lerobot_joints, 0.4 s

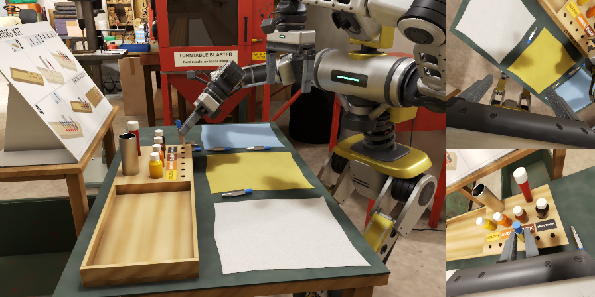R joints 66 53 -60 125 -141 95 -93, 499 -238 119, 69 -17 -71, -41 -89 -18, 16. L joints 126 16 -88 95 -54 98 -98, 342 7 275, 0 0 -100, 0 -100 0, 110. Torso joints 306. Base. Camera 937 634 453, -51 -78 -37, -83 55 -1
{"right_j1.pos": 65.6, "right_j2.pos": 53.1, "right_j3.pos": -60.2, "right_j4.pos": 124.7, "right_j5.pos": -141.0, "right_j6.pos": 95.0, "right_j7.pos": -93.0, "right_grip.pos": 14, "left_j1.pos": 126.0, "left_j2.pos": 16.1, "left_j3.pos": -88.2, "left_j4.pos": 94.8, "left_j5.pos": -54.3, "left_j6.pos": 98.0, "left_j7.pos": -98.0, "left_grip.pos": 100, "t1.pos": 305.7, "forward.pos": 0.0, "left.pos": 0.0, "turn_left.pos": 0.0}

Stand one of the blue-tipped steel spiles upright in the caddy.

{"right_j1.pos": 67.3, "right_j2.pos": 47.5, "right_j3.pos": -67.5, "right_j4.pos": 123.6, "right_j5.pos": -151.9, "right_j6.pos": 93.4, "right_j7.pos": -100.1, "right_grip.pos": 0, "left_j1.pos": 126.0, "left_j2.pos": 16.0, "left_j3.pos": -88.2, "left_j4.pos": 94.8, "left_j5.pos": -54.3, "left_j6.pos": 98.0, "left_j7.pos": -98.0, "left_grip.pos": 100, "t1.pos": 305.8, "forward.pos": -0.2, "left.pos": 0.0, "turn_left.pos": 0.0}
